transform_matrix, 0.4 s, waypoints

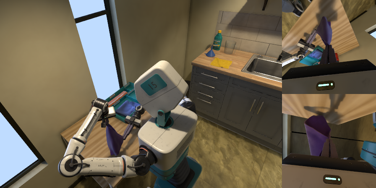R 366 72 133, -21 95 -21, -98 -22 0, 3. L 404 155 333, 34 -19 -92, 49 87 0, 3. Base. Camera -289 524 1132, 55 -56 -62, -75 -66 -7
right matrix: 0.047 -0.976 -0.215 0.366 -0.208 -0.220 0.953 0.072 -0.977 0.000 -0.213 0.133; gripper: 0.003
left matrix: -0.804 0.490 0.336 0.404 0.452 0.872 -0.190 0.155 -0.387 -0.001 -0.922 0.333; gripper: 0.003
base: 0.000 0.000 0.000

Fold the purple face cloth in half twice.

right matrix: 0.060 -0.981 -0.183 0.366 -0.301 -0.193 0.934 0.059 -0.952 -0.001 -0.307 0.145; gripper: 0.000
left matrix: -0.906 0.245 0.345 0.402 0.229 0.969 -0.088 0.163 -0.356 0.000 -0.935 0.336; gripper: 0.000
